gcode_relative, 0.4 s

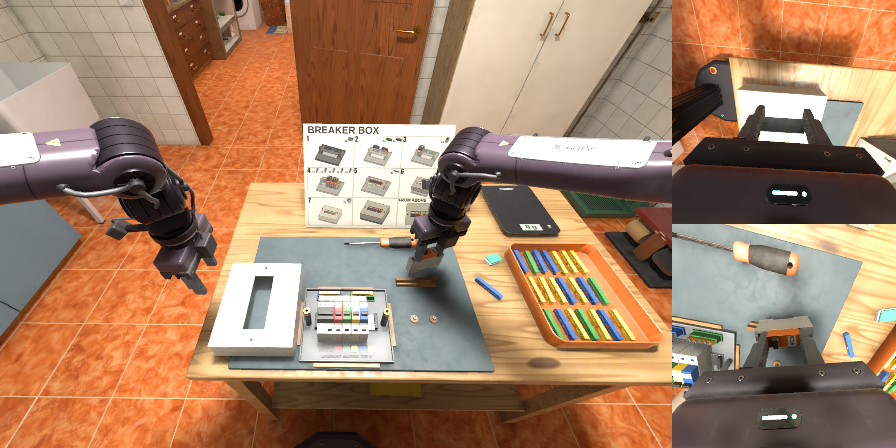R 537 -217 107, 1 0 -100, 29 -96 0, 42. L 430 262 173, 0 0 -100, 100 -1 0, 54. Base. Camera 137 1 650, 67 1 -74, 1 -100 0

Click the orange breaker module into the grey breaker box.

T1 G91 G1 X-50.5 Y50.5 Z42.3 A0.2 B0.2 C28.0 S32.3
